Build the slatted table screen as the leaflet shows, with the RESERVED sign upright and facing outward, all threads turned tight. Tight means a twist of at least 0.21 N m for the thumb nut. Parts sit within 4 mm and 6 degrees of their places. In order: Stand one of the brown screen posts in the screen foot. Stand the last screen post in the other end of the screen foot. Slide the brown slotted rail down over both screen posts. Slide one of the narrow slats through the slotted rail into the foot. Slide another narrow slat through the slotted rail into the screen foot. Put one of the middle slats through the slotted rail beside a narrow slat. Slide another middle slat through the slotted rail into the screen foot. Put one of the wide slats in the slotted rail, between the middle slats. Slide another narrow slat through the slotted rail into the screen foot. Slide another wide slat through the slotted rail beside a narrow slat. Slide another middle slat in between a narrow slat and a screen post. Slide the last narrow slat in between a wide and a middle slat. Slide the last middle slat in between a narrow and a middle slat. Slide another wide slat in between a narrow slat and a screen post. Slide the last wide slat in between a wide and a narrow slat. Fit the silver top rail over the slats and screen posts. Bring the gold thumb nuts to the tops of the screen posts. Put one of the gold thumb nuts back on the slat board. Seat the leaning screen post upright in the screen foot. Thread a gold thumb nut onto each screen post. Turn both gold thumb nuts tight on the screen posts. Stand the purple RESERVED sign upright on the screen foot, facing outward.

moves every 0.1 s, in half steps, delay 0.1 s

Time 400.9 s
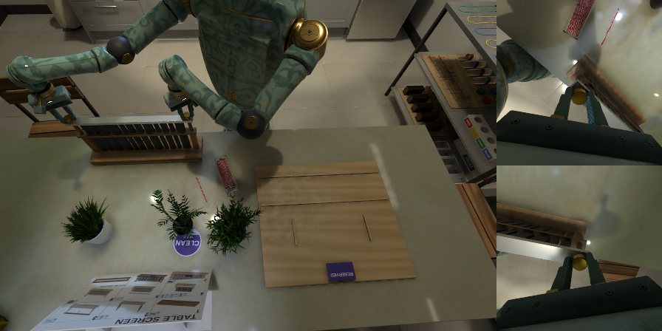C562 R329694400500600499412500453027e381653448 L438692407500600500417500444027e498658371

hold
hold
R500500503501502498519 L498500499499502502519
hold
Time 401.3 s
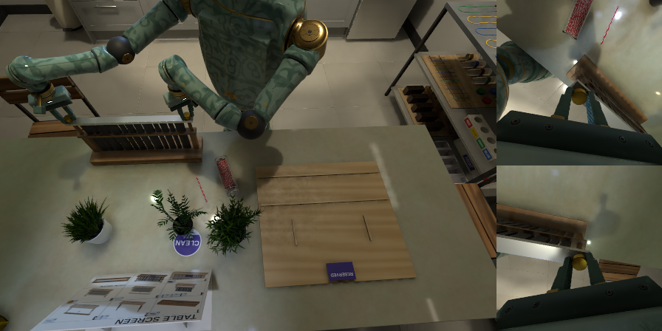C562 R329694400500600500411500454032e381653448 L438692407500600500417500445027e498658371

hold
L502500501500500500500
hold
R502494501 L502496501
R502488501 L500488500
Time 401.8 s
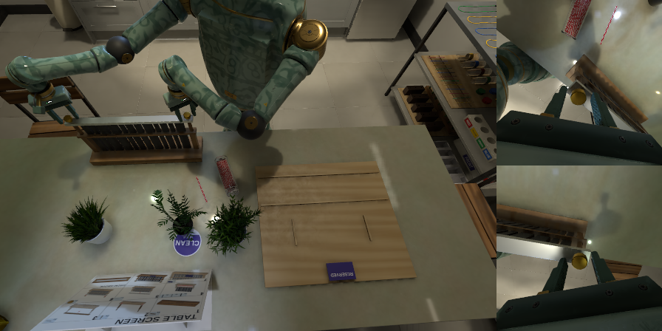C562 R329694400501600500411501454045e381653448 L438693406500600500416500445046e498658371

R503468500 L500468500e491476492
R503442500e495480493 L502442501e488454487
R502414501 L502414501
R500392503 L500394500500500500540
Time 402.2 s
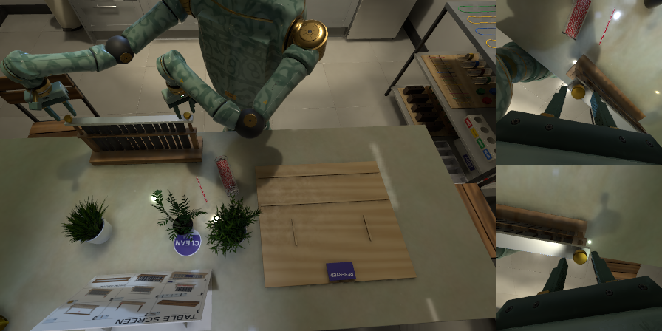C562 R329688400501600500411500454045e381651447 L438686406500600500416500445046e497653369

R502384501e516426456 L500386500500500500540
R502386501e527412450 L500388500500500500540
R506412500e523424464 L500412500500500500525
R506442500e511448483 L500440500
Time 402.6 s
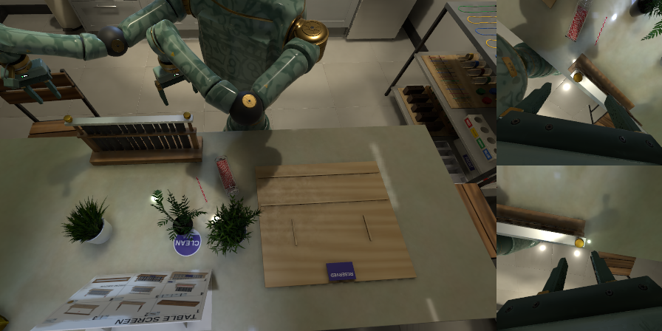C562 R328665400500600499411500455045e383636439 L438663406499600500416499445106e494631366

R502472501e505476497 L499472502
Re503492500 L499492502
hold
hold
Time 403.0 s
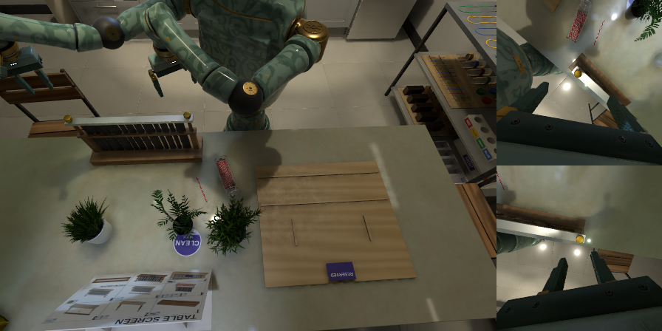C562 R329657400500600500411500454045e385629437 L438655407500600500416500445110e494624366

hold
hold
R500504500e505500494 L500504500
R498518499e513512482 L501516498501500498500e502500494
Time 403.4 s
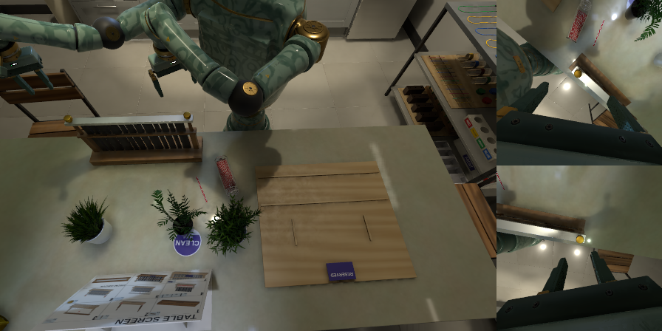C562 R329657400500600500411500454045e385629437 L438655407500600500416500445110e494624366

R500534497e519528471 L501532498e503504490
R500548497e521542466 L500548497e503518487
R498554499502500501500e521546466 L498556499e500532487
R499556502e520546467 L500554500e498538487
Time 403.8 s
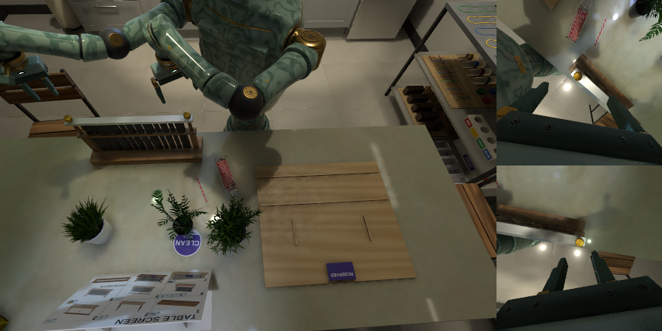C562 R328666400501600500411501454045e388634431 L438664406500600500416500445110e494626364

R500550503e520542467 L502550501e498536487
R502546501e519536469 L503546503e496532489
R502534501e517526470 L502536501e496526489
R502522504e516516475 L503524503e496516492
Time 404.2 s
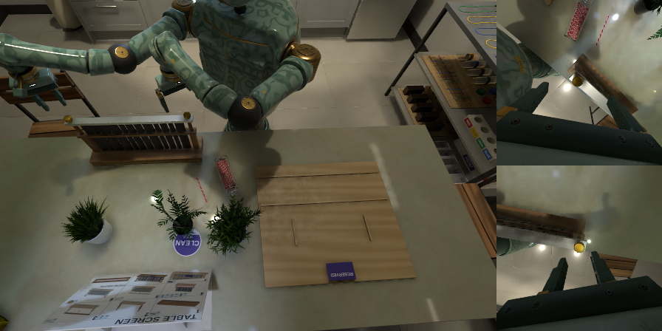C562 R328677400501600500411501454045e392644425 L438674406500600500416500445110e493634362

R502506504499500502500e513498485 L502508504e498502496
Re510494495
hold
R502502501
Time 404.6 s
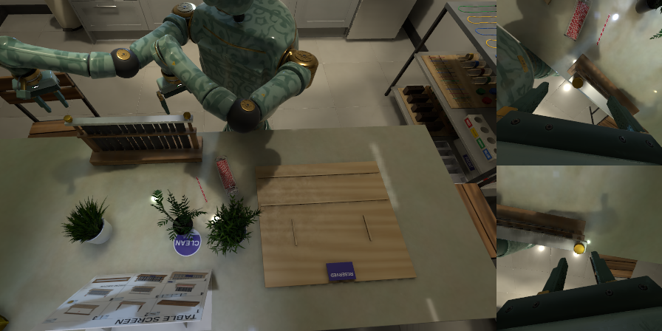C562 R329678400500600499411500454045e394644421 L438676407500600500416500445110e493635361

hold
B499501500
L502500501499500502500 B494506500
B486516500
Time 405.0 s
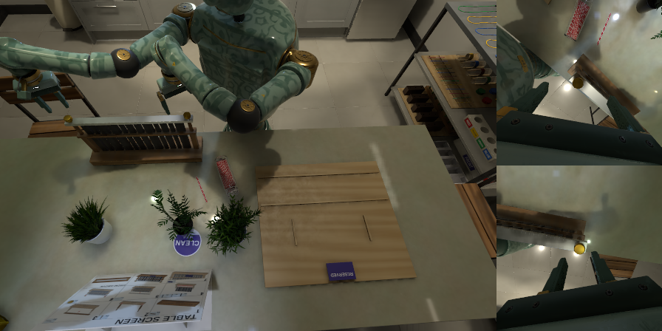C562 R329679400500600500411500454045e395645421 L438677406500600500416500445110e493635361

B478526500
L510496501 B472532499
B469534499
B470534499
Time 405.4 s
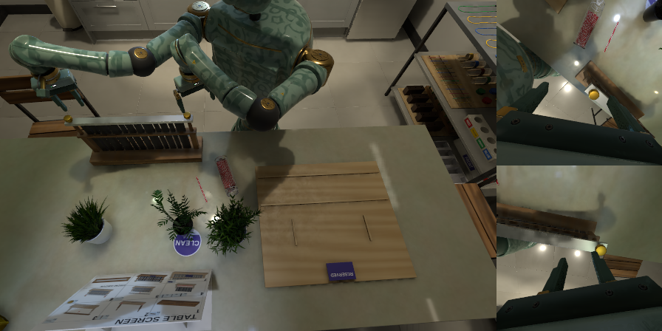C562 R344678403500600500411500455045e407644423 L453676409500600500416500445110e505635363

B474529500
B482520500
B491510500
B494508500
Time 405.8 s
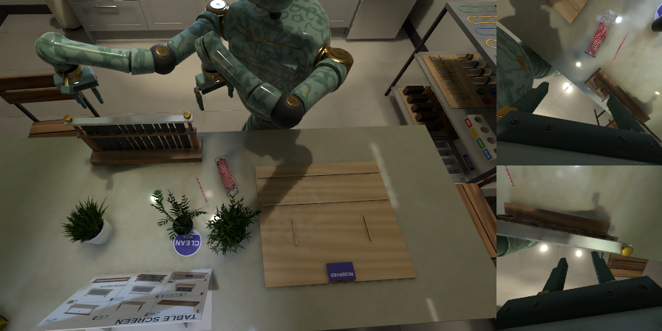C562 R359678406500600500411500455045e423645426 L468676411499600500416499446110e521635365

B491516500
B485527500
B480535500
B477539500
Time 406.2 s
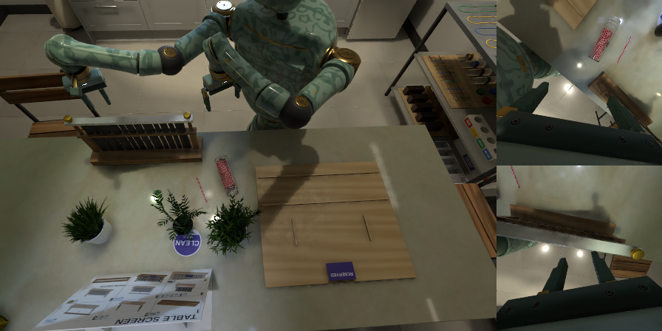C562 R367679405500600500411500455045e431645426 L476677411500600500416500445110e529635365

B477539500
B480535500
B485526500
B491516500
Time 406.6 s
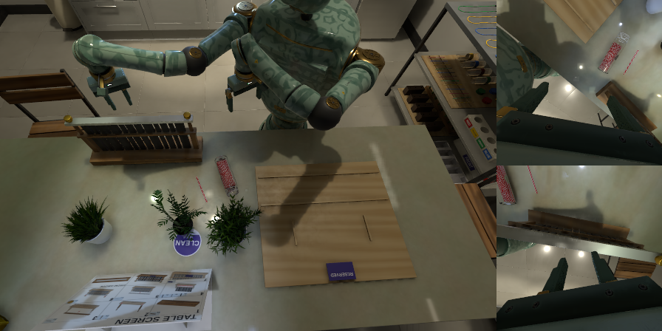C562 R386678404500600500411500455045e449645425 L495676410500600500416499445110e548635364

hold
hold
hold
hold
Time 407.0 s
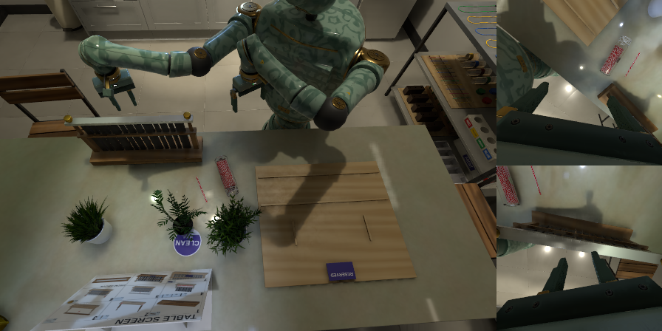C562 R388679404500600500411500455045e454645425 L497677410500600500416500445110e552636364

hold
hold
hold
L510506488498490499500
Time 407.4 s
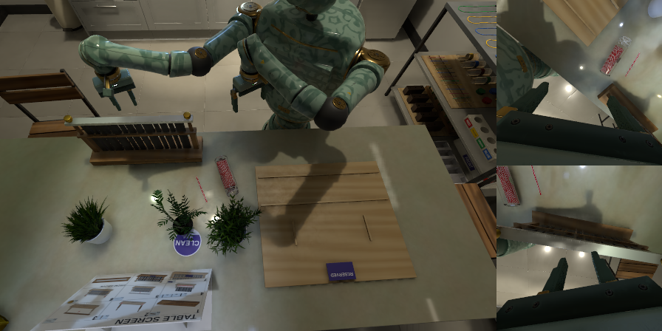C562 R388678404500600500411500455045e454645425 L497677410500600500416500445110e552635364

L526514469497480500500
L545526441493462502500
L560538420492446501500
L569544406490438502500
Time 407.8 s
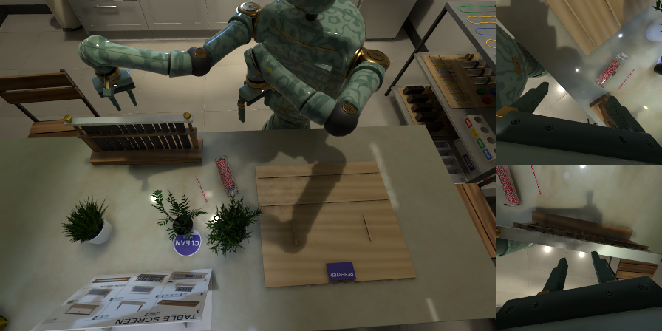C562 R388678404500600500411500455045e454645425 L502680403500600497426498433110e559636360

L571546403490436505500
L574546403490434505500
L574546403490434505500
L574546400489434507500
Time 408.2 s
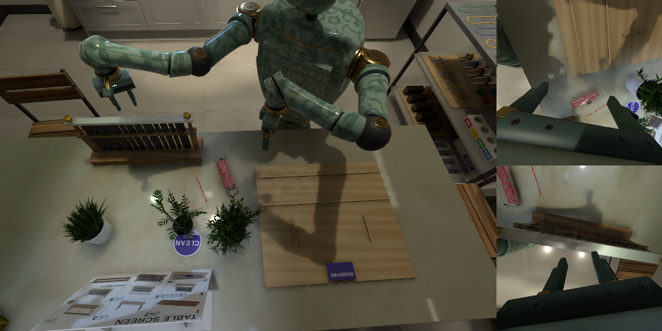C562 R388678404500600500411500455045e454645425 L519691380499599490471490405110e579639350

L573544402488436508500
L574546400488434508500
L574546400489434509500
L574546400488436511500
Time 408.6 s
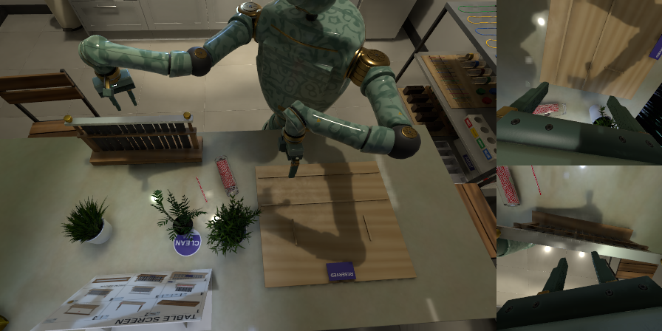C562 R388678404500600500411500455045e454645425 L534701358500598482520482404110e601644347

L573546402488436514500
L574546400487436515500
L575546399487436515500
L574546400489436517500
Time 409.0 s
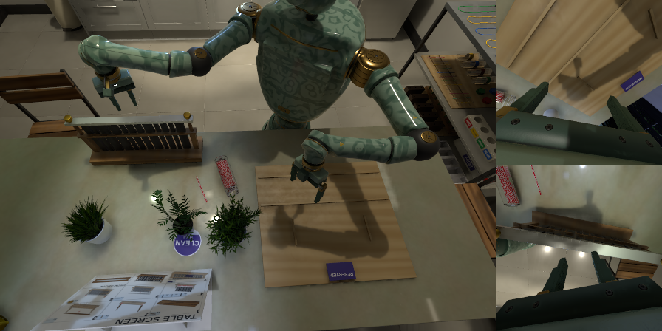C562 R388678404500600500411500455045e454645425 L549711337500597475564480425110e620651350

L572546399487436518500
L572546399486436520500
L574546400488438521500
L574546400486440522500
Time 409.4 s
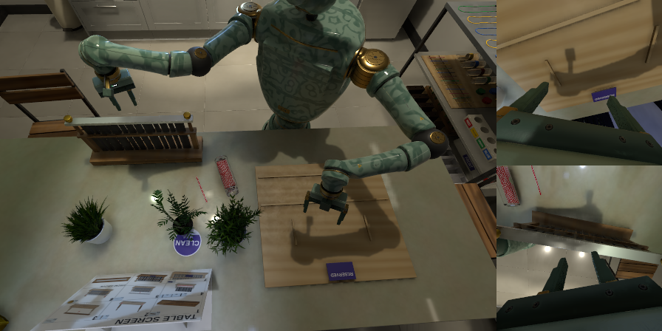C562 R388678404500600500411500455045e454645425 L565721315501595468593487465110e631656355

L572544399488444521500
L569546403490456518500
L565548408492472512500
L548544428495486506500
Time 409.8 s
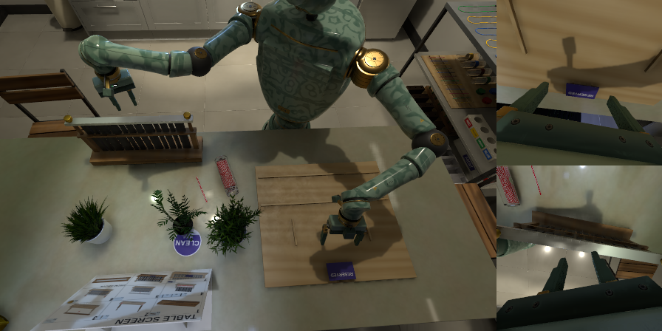C562 R388678404500600500411500455045e454645425 L580732294501593462600499502110e635660357

L529536451
L511520475
L501506490
hold
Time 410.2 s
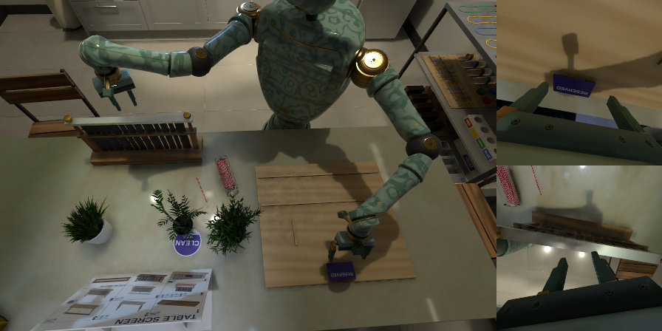C562 R388678404500600500411500455045e454645425 L586738285501592461600501506110e632664357

hold
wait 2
L497508497
L494520492
L489536485502500501500
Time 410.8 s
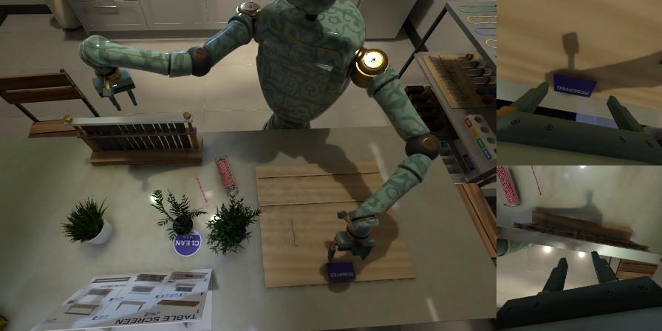C562 R388678404500600500411500455045e454645425 L585739285501592461600501506110e632664356

L486544480502498501500
L490544481
L494536485e467516493
L498522490
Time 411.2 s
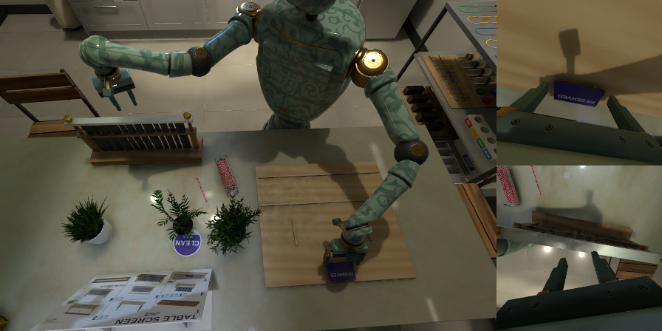C562 R388678404500600500411500455045e454645425 L583748281501592462600502507110e624669355

L500512494
L501506498
hold
hold
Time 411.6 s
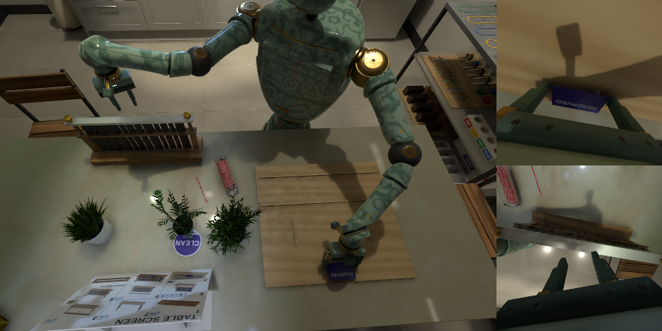C562 R388678404500600500411500455045e454645425 L582751279501592461600502507110e621671354

L500498500502500501460
L500498500502500501460
L500498500500500500490
L502500501500500500490
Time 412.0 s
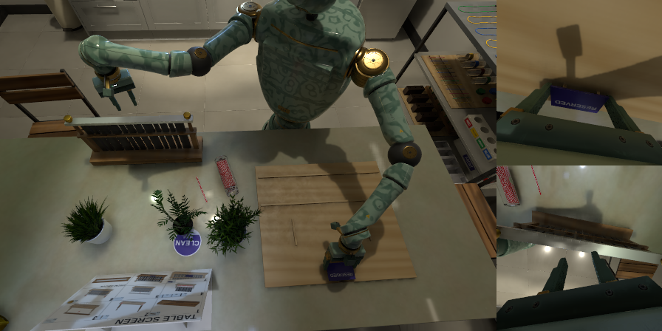C562 R388678404500600500411500455045e454645425 L582751279500592462600502507099e621671354

L502500501500500500490
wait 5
R500498500
R497494497497496503500
R491488495495490506500
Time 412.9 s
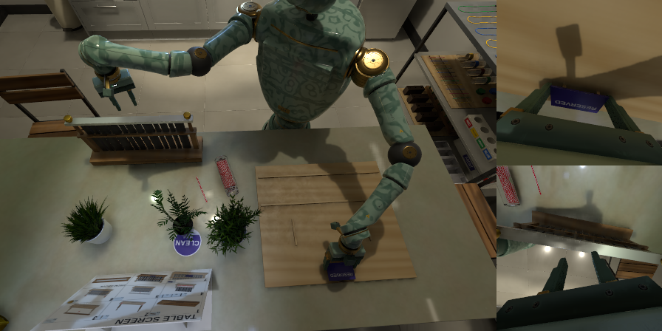C562 R388678404500600500411500455045e454644425 L582751279501592462600502507099e621671354

R488482490491482508500
R482474484487472512500e493506505
R477464478484464518500e492512506
R475456471484456525500e488512505
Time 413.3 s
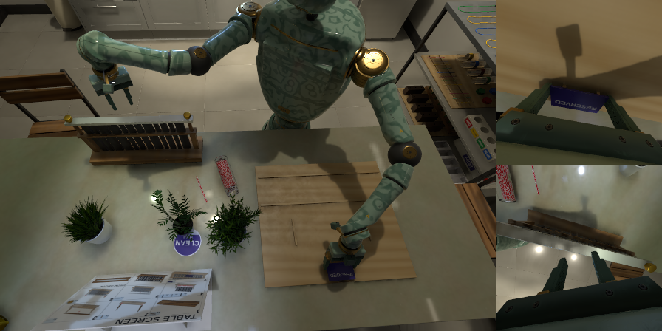C562 R385675402495600493418492444045e453645425 L582751279501592462600502507099e621671354

R476446464483446530500e488510508
R479438453482436537500e489512507
R487430444484428544500e489514507
R499424436487420549500e488516508
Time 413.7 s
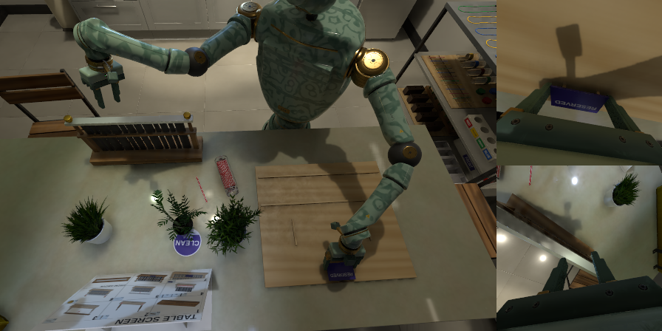C562 R380664394480595476450469419045e451647427 L582751279501592462600502507099e621671354

R513422429490414555500e485518511
R531424424495408559500e484518513
R554430415498400564500e483522514
R578446411503394565500e483522514
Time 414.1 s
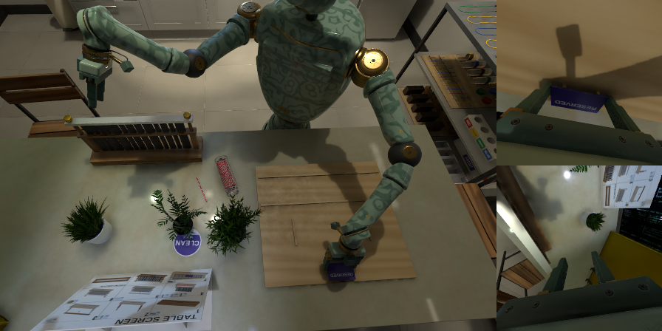C562 R382648379468583453520458412045e448650429 L582751279501592462600502507099e621671354

R598466412507392563500e484522516
R617480418505392562500e479522519
R630486430499394557500e474522525
R640490449496400549500e469518534
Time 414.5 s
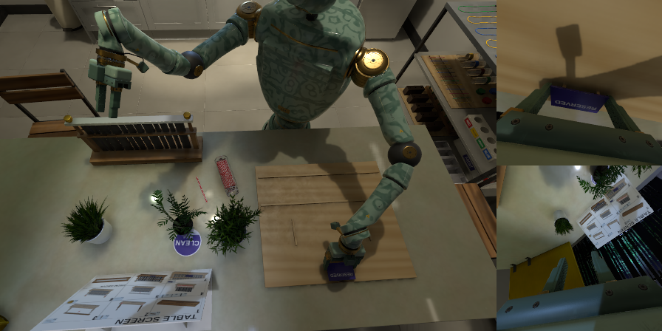C562 R402640360478572434590488457045e444655432 L582751279501592462600502507099e621671354

R646502469492406538500e464514540
R657526488494408529500e463514544
R658552508499410520500e464514546
R653570527505416510500e468512544
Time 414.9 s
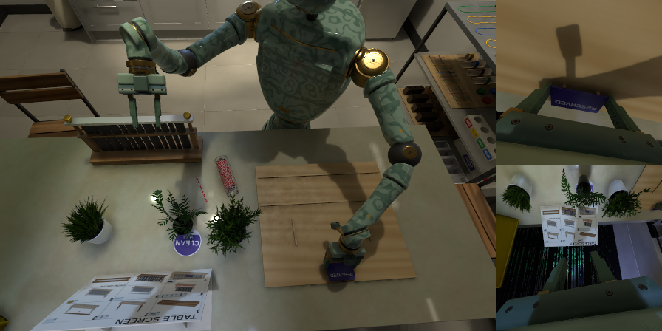C562 R433642352507567426595518525045e437658440 L582751279501592462600502507099e621671354

R638580544508424499500e471512541
R622580556512432492500e475510539
R606576564513442488500e479510537
R589566565513452485500e483506533
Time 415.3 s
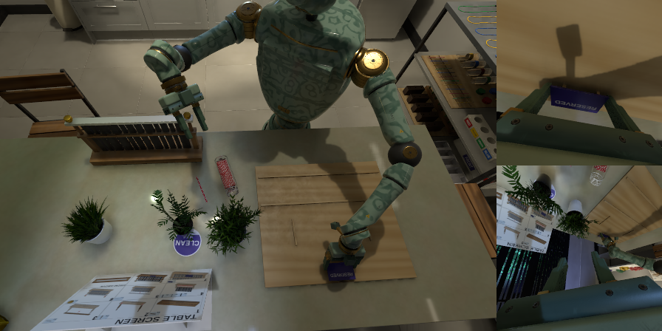C562 R463658360543571444566518573045e431661449 L583751279501592462600502507099e621671354

R572554561513462485500e486504525
R557542553513470485500e489504522
R539530541509478486500e491504516
R525518529506486490500e495502512
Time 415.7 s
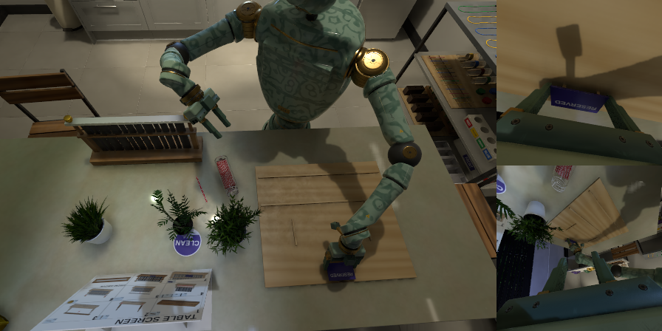C562 R479670372564569466544505590045e428662455 L582751279501592462600502507099e621671354

R511508515e498500506
R505500504501498498500
hold
R500498500
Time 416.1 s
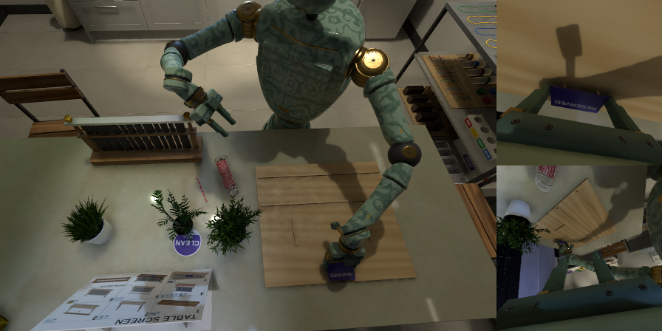C562 R482673376569567472538500593045e427663457 L582751279501592462600502507099e621671354

hold
R502498501500500500540 L499494502
R502498501500500500540 L500484500
R502500501500500500540 L500468500
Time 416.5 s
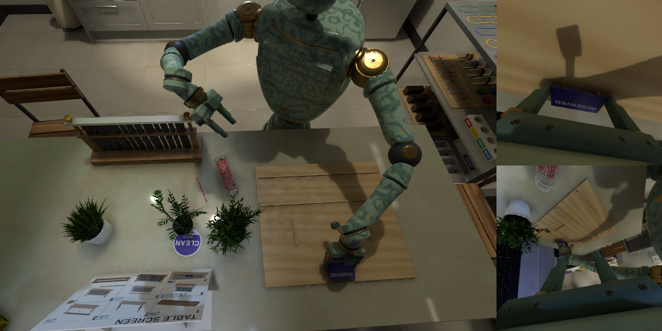C562 R482673376569567472538500593066e427663457 L582751279501592462600502507099e621671354

R499500502500500500528 L499446502500502500500
L496424505501506498500
L492408509505516497500
R502498501 L488394514507526495500
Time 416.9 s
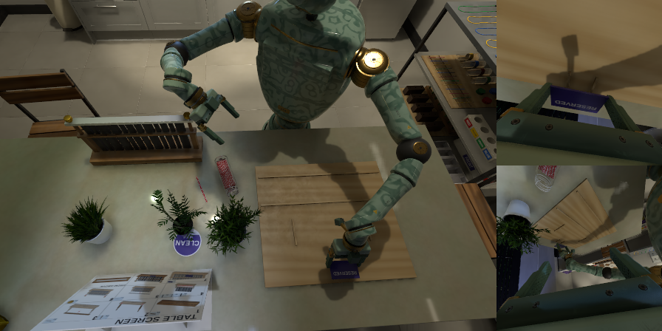C562 R482673376569567472538500593110e427663457 L582738280500593462600501503099e625666354

L482380519510534495500
L479374522511540493500e514448499
L478370523511542493500e507448498
L478370523512542495500e500452497
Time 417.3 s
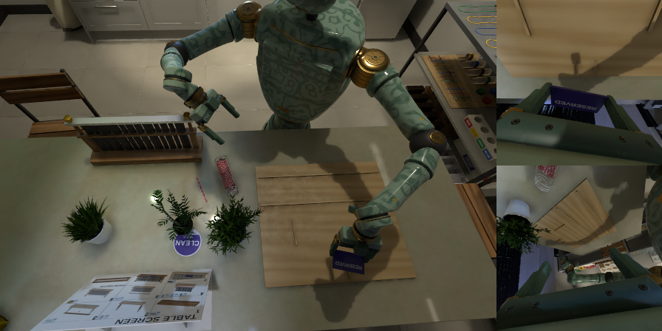C562 R482673376569567472538500593110e427663457 L578713284495595468597498477099e630656354

L478374523511542496500e494456495
L478372523508544496500
L478370523508544496500
L474372525508542499500
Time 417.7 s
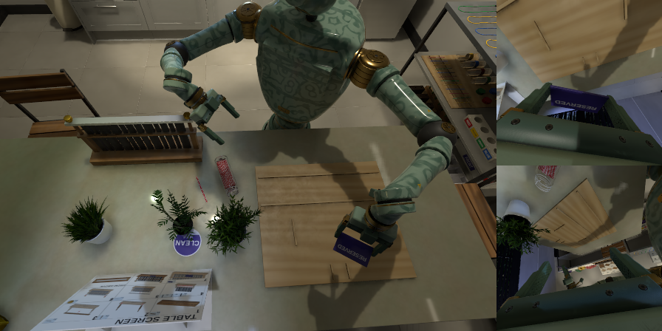C562 R482673376569567472538500593110e427663457 L574686289489596476585497448099e630646354

L470380529508544499500
L459402542506544500500
L441434560504544501500
L424464577504544501500
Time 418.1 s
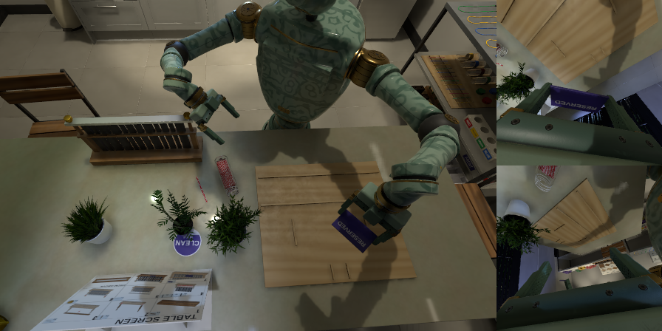C562 R482673376569567472538500593110e427663457 L567663296483597484565499424099e625637353

L412484591506544502500e480484496
L409496596505544504500
L406498599503544505500
L405500600505544507500
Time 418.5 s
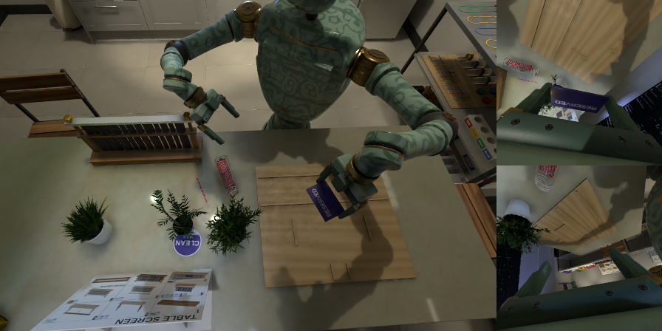C562 R482673376569567472538500593110e427662457 L549660315478597493537501407099e621634352

L402498600504544508500
L403498602502544510500
L406498601501544508500
L407504597499544510500e441504492
